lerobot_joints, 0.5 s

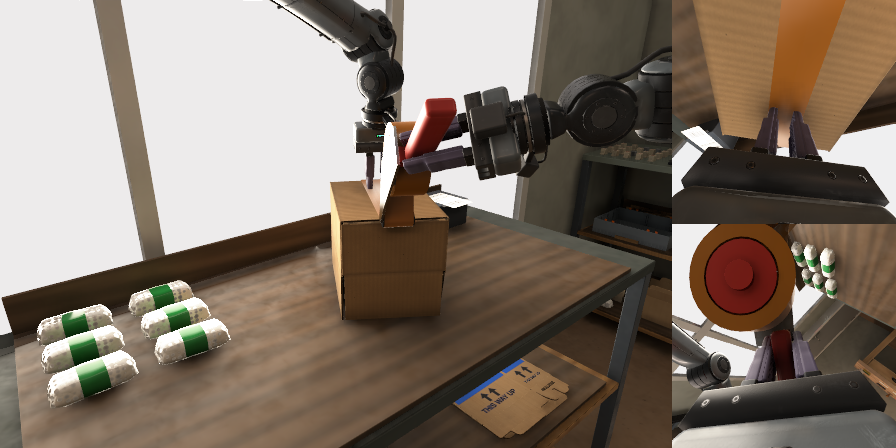R joints 8 47 -104 127 44 -7 -50, 179 26 1207, 55 79 -26, -59 15 -79, 26. L joints 64 -4 -97 54 -63 -24 130, 505 -66 1077, 16 -4 -99, 25 97 0, 20. Torso joints 763. Base. Camera -332 300 1325, 89 -29 -35, -32 -95 -3
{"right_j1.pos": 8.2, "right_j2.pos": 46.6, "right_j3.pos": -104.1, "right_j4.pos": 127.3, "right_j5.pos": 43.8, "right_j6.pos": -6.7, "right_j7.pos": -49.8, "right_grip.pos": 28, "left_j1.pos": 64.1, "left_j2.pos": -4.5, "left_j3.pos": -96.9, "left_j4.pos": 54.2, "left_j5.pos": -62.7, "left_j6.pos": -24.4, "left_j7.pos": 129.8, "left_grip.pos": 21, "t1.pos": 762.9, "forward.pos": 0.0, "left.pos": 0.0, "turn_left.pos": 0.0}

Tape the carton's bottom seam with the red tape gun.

{"right_j1.pos": 7.5, "right_j2.pos": 44.3, "right_j3.pos": -105.3, "right_j4.pos": 122.3, "right_j5.pos": 46.6, "right_j6.pos": -2.2, "right_j7.pos": -53.2, "right_grip.pos": 0, "left_j1.pos": 63.7, "left_j2.pos": -4.3, "left_j3.pos": -97.3, "left_j4.pos": 54.1, "left_j5.pos": -61.9, "left_j6.pos": -24.5, "left_j7.pos": 129.5, "left_grip.pos": 21, "t1.pos": 763.0, "forward.pos": 0.1, "left.pos": 0.0, "turn_left.pos": 0.0}
